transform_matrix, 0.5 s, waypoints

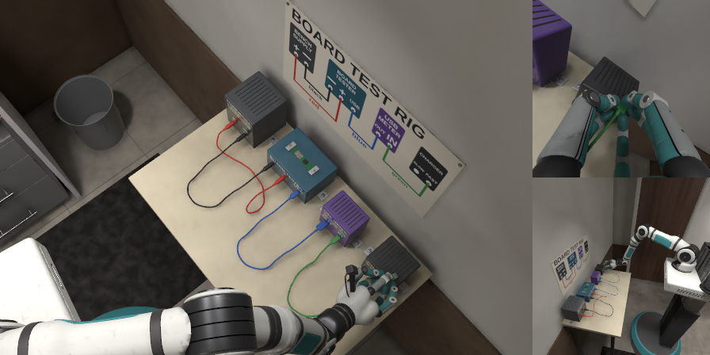R 755 -184 92, 89 12 -44, -1 -96 -27, 19, tips 0 -17 146, 15 -6 145, 13 11 145, -8 16 145, -17 -9 145. Base. Camera 385 -274 1369, 20 33 -92, 85 -53 -1
matrix: 0.453 -0.006 0.891 0.755 -0.246 -0.962 0.119 -0.184 0.857 -0.273 -0.438 0.092; gripper: 0.019; thumb: 0.000 -0.017 0.146; index: 0.015 -0.006 0.145; middle: 0.013 0.011 0.145; ring: -0.008 0.016 0.145; little: -0.017 -0.009 0.145
base: 0.000 0.000 0.000

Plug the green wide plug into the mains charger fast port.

matrix: 0.422 0.004 0.907 0.755 -0.253 -0.960 0.122 -0.184 0.870 -0.281 -0.404 0.086; gripper: 0.026; thumb: 0.000 -0.020 0.147; index: 0.018 -0.006 0.146; middle: 0.012 0.017 0.147; ring: -0.012 0.016 0.147; little: -0.019 -0.006 0.147
